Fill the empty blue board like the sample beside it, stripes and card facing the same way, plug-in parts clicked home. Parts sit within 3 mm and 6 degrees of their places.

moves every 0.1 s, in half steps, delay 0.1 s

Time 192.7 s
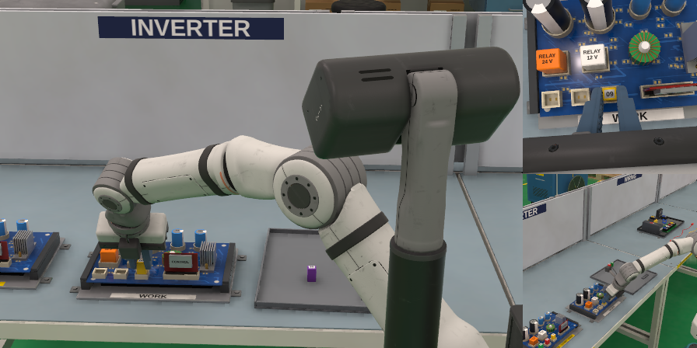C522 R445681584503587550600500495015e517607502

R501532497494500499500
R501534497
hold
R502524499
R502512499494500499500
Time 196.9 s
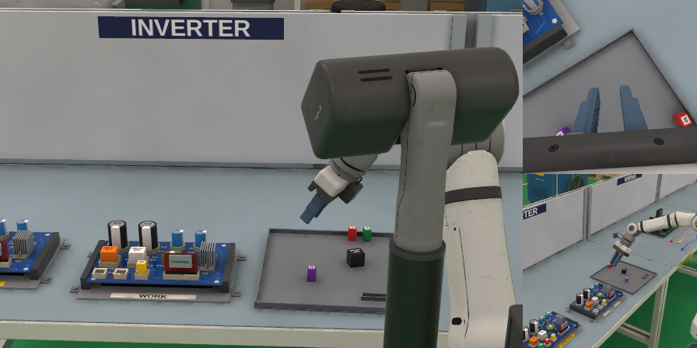C522 R523672615454585526550501587023e563593511

R594506542501460502500
R593510543501462502500
R584522544501472502500
R568532543502482499500
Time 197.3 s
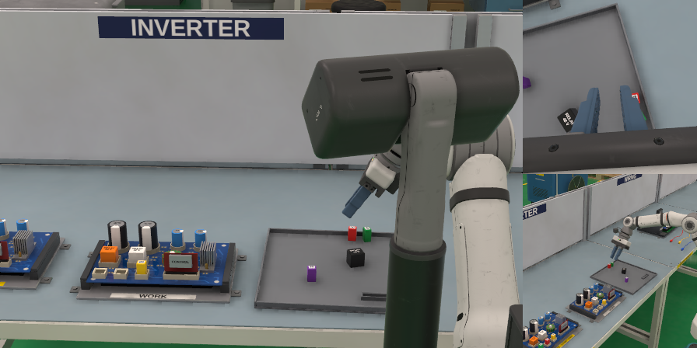C522 R542674624448584513525501597023e571602524

R536534531502490499500
R506530515
R492516503500500500500
hold
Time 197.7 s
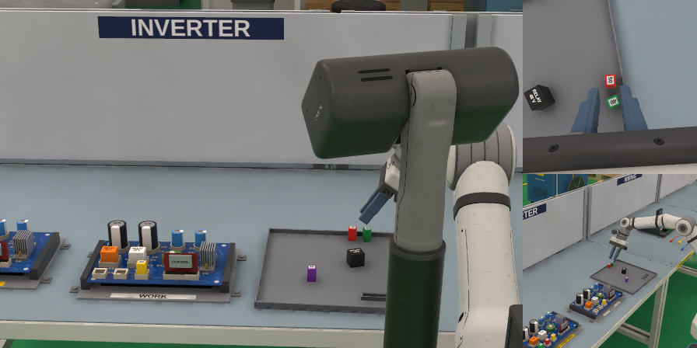C522 R548680629447584510518500598023e575609533

R500500500
hold
hold
R496504501
R491512501
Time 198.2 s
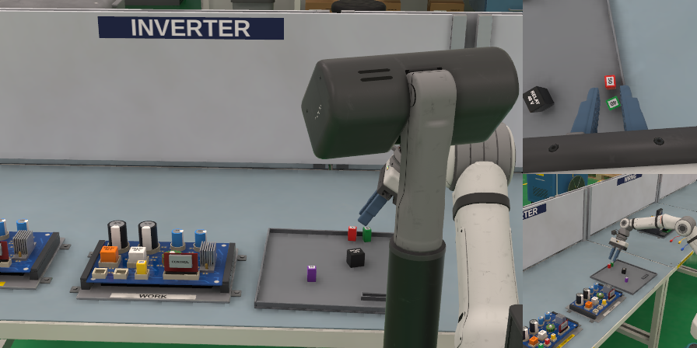C522 R548681629447584510519500598023e575610533

R483524504502500499500
R481530504
R482526502
R488518504
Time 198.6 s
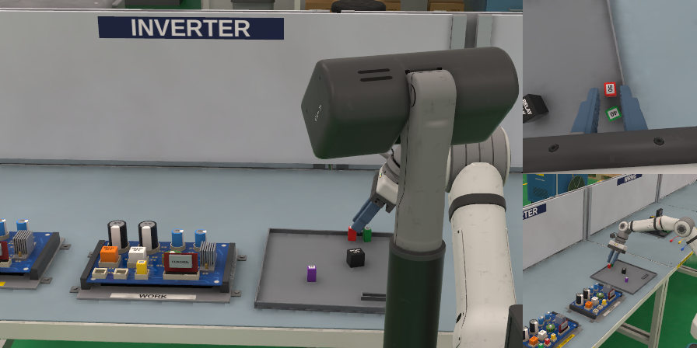C522 R544686630447584510519500598023e574610534

R494508502
hold
hold
R500498500500500500477
R500500500
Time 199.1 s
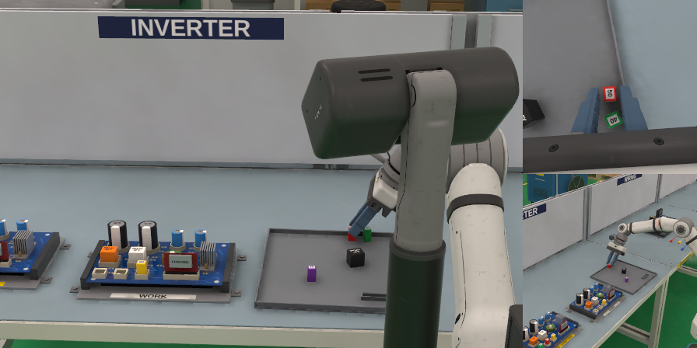C522 R543687630447584510519500598023e573611535

hold
hold
hold
hold
R500488500
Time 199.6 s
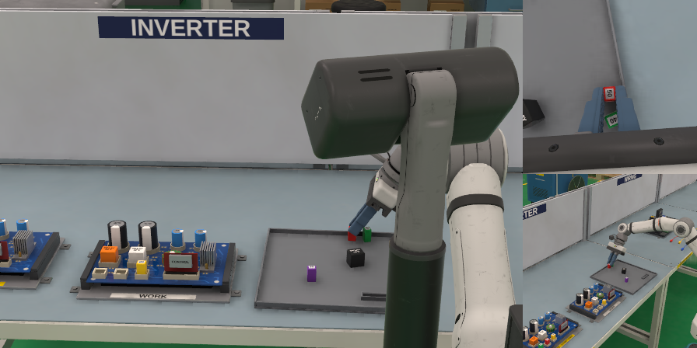C522 R543687630447584510519500598013e573611535

R496472498
R480450492
R459440482
R431446470500498500500
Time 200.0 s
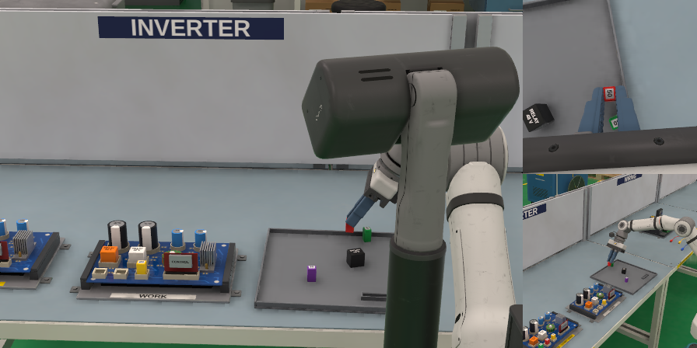C522 R541681629447584510519500598013e572610533

R410464460
R396480455500496500500
R393486455500496500500
R394490456500496500500
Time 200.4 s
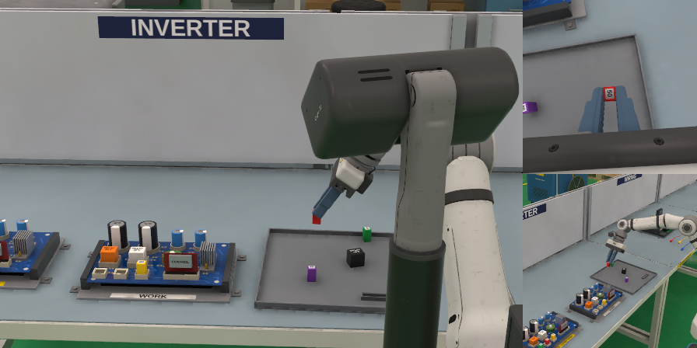C522 R522674621448585509517499599013e565604526

R394490456498496501500
R396490455498494501500
R395488453
R393490455500496500500
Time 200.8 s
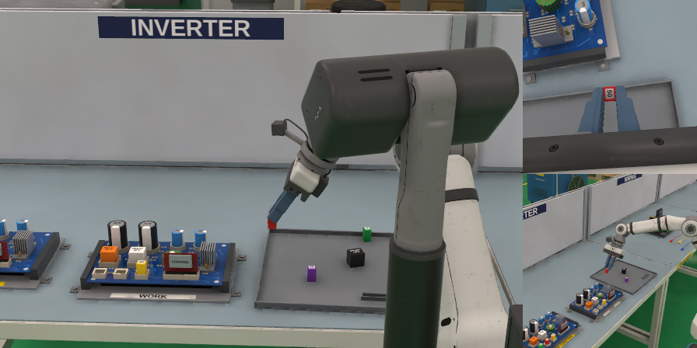C522 R501672612447585507514500599013e557601521

R394490456500496500500
R396490455501496502500
R396490455501496502500
R395490453500494500500
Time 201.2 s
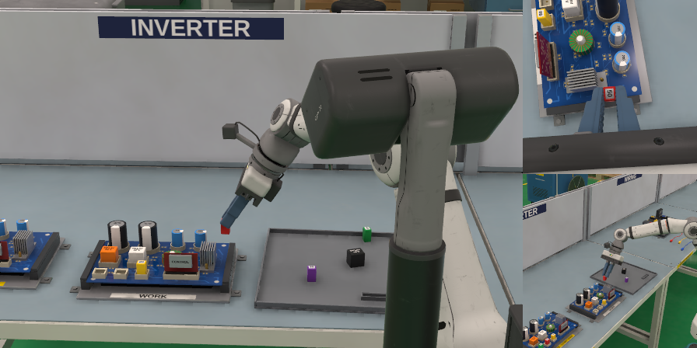C522 R479670603447585506511500599013e548600517

R394490456
R394490456498496501500
R396492455499496503500
R394498456501496502500
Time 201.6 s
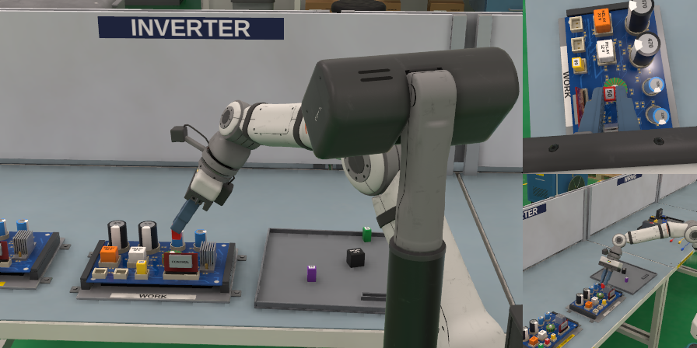C522 R457668594447585504508500600013e539601515

R397506457500496500500
R415528464
R439548474
R465550485501498502500
